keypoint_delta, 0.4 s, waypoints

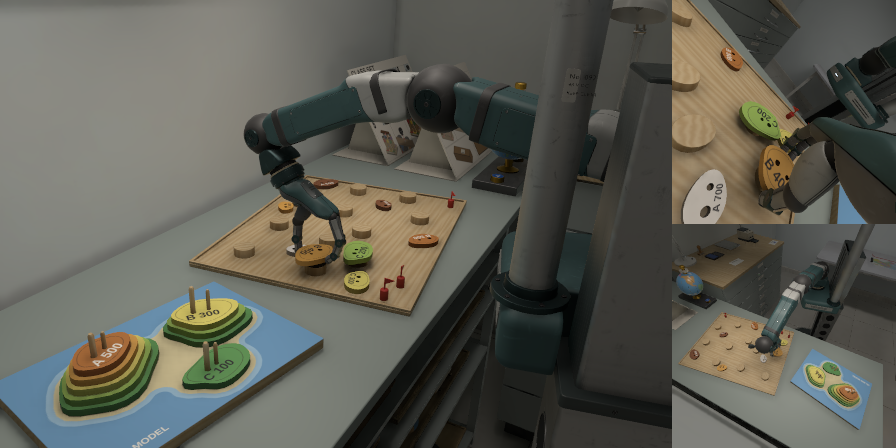R -23 493 986, -5 99 -9, 90 0 -44, 54, tips 15 11 125, 21 81 125, 3 80 125. Base. Camera 541, 1 40 91, 100 -3 0

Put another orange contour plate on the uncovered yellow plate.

R503482518456471437439501492t501523497i499484498m500491498 B501500500
